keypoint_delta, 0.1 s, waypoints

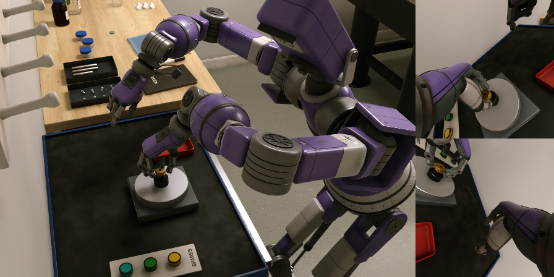R -243 761 1085, -32 94 8, -50 -10 -86, 35, tips 15 12 124, 15 81 125, 6 44 74, -10 40 66. L -125 794 906, 0 100 0, 98 0 17, 28, tips 15 -25 124, 24 -68 125, 6 -68 126, -10 -40 66. Base. Camera 888, 0 61 79, 100 1 0

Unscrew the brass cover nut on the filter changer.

R500501500498499496503500504t500501500i500500500m500500500r500500500 L500500500498500477500500522t500500500i500501500m500500500r500500500 B500500500
